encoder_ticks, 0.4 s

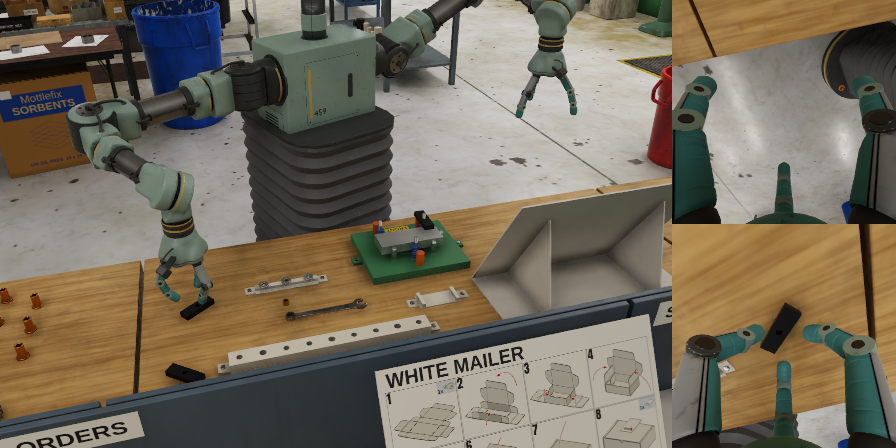R joints 91 90 -102 109 -122 95 -26, 339 -520 48, -1 0 -100, -96 -29 1, 48, tips 0 -32 146, 27 16 147, -28 16 147. L joints -10 121 5 106 -89 91 -100, 375 475 235, 0 0 -100, 0 -100 0, 142, tips 0 82 147, 71 -41 147, -71 -41 147. Torso joints 371. Base. Camera 1321 -791 788, -72 46 -52, 56 83 -3
3086,3071,883,3285,658,3133,1750,48,0,-32,146,27,16,147,-28,16,147,1931,3419,2107,3255,1033,3083,910,142,0,82,147,71,-41,147,-71,-41,147,371,0,0,2048

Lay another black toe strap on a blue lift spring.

3076,3068,876,3284,662,3110,1763,48,0,-33,146,27,16,146,-27,16,146,1931,3419,2107,3255,1033,3083,910,142,0,82,147,71,-41,147,-71,-41,147,371,0,0,2048
